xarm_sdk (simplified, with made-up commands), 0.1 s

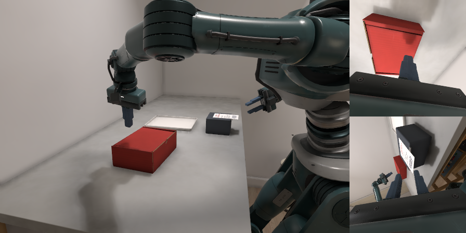R 153 -364 116, 82 44 -37, -33 -18 -93, 30. L 552 84 143, 11 -27 -96, 99 -9 14, 0. Base. Camera 223 740 362, 25 -93 -27, -97 -26 0
right.set_servo_cartesian([152.9, -363.9, 116.4, -111.8, 0.0, -61.4])
right.set_gripper_position(232)
left.set_servo_cartesian([552.2, 83.7, 143.0, 171.8, 14.7, 82.5])
left.set_gripper_position(0)
base.move(0.0, 0.0, 0.0)

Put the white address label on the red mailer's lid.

right.set_servo_cartesian([159.8, -365.3, 101.0, -107.0, 0.1, -61.2])
left.set_servo_cartesian([552.2, 83.8, 143.0, 171.8, 14.7, 82.5])
